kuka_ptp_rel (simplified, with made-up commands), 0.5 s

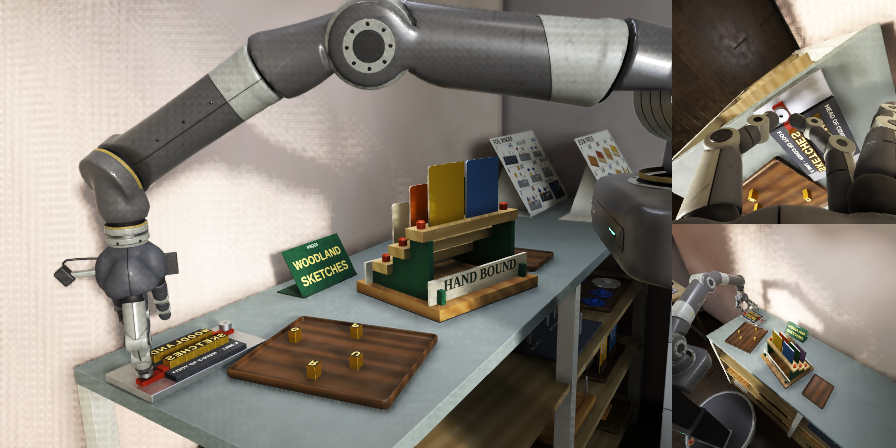R joints -12 72 -15 47 -5 72 40, 804 69 939, 2 -2 -100, 50 -86 3, 13, tips 0 -19 176, 30 122 159, 0 17 178, -30 125 157. Torso joints 901. Base. Camera 293 763 1297, 27 -94 -21, -96 -26 -5

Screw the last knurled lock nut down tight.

PTP_REL {A1 4.70, A2 -1.15, A3 11.14, A4 1.03, A5 -9.97, A6 -2.39, A7 -51.89}
GRIP(12.9)
